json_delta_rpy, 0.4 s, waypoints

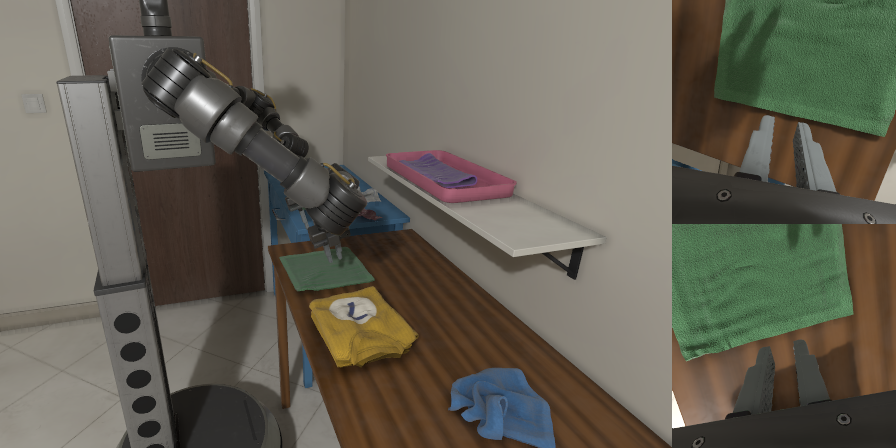R 460 -81 114, 26 19 -95, 97 -6 25, 20. L 474 173 115, 24 -22 -95, -96 6 -26, 20. Base. Camera 27 -1169 699, 35 86 -38, 93 -37 1

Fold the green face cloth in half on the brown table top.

{"right": {"position": {"x": 0.3, "y": 0.0, "z": -33.3}, "rotation": {"roll": 0.0, "pitch": 0.0, "yaw": 0.1}}, "left": {"position": {"x": 0.4, "y": 0.0, "z": -33.0}}}
